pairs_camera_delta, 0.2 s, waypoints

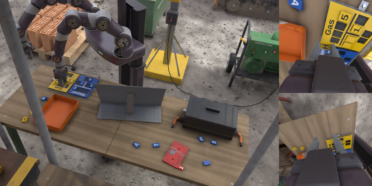R -731 -214 1727, -4 72 70, 36 -64 68, 50. L -509 -64 1760, -4 73 69, 23 -66 71, 37. Base. Camera 1270, 5 -72 -69

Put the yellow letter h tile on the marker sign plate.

R: position x=+0 y=+0 z=+0 | L: position x=-18 y=-14 z=+35 rotation rx=+0.3 ry=+2.1 rz=+2.1 grip=-11 | base forward=+0 left=+0 turn_left=+0.0
